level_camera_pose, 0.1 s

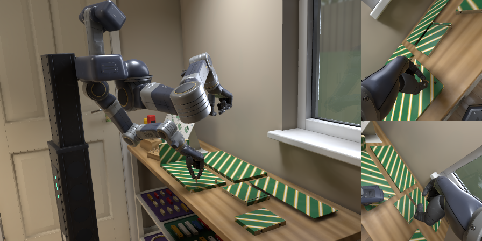R 133 237 1230, 0 100 0, 66 0 75, 11, tips 18 28 106, 18 66 108, 7 43 74, -10 40 66, -22 39 60. L 35 507 1302, -1 100 0, -100 -1 -5, 0, tips 16 -38 125, 16 -56 125, 6 -46 63, -10 -43 56, -22 -42 51. Base. Camera 1330, -1 20 98, 100 6 0
R533559558500600500566500575011t500500500i500500500m500500500r500500500l500500500 L509627575499600500400499495000t500500500i500500500m500500500r500500500l500500500 B500500500

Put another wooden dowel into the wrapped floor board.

R533559558500600500566500575012 L509628576499600499400499495000t502489497i502512496
